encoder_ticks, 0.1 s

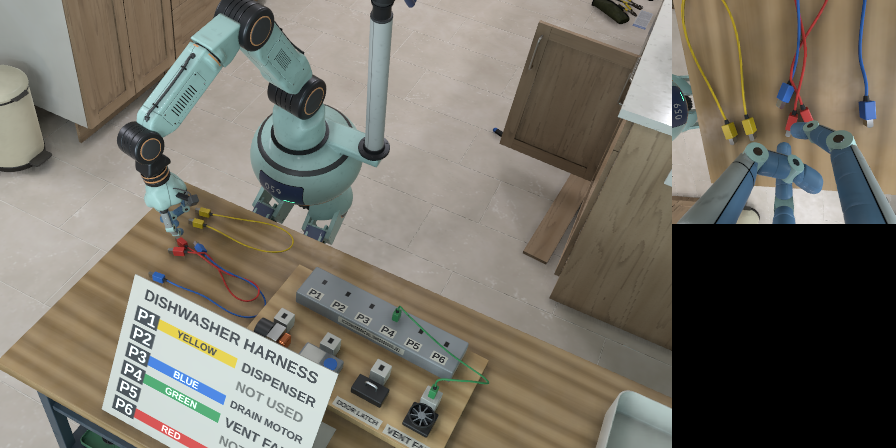R joints 10 18 93 14 68 18, 455 -27 71, -13 22 -97, 81 -54 -23, 26, tips 0 28 102, 15 9 146, -15 8 147. Torso joints 152. Base. Camera 1374 736 1333, -64 -26 -72, -46 88 9
2160,2256,3100,2213,2824,2256,26,0,28,102,15,9,146,-15,8,147,152,0,0,2048

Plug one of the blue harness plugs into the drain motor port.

2213,2246,3136,2314,2802,2360,26,0,28,101,15,9,146,-15,8,146,152,0,0,2048
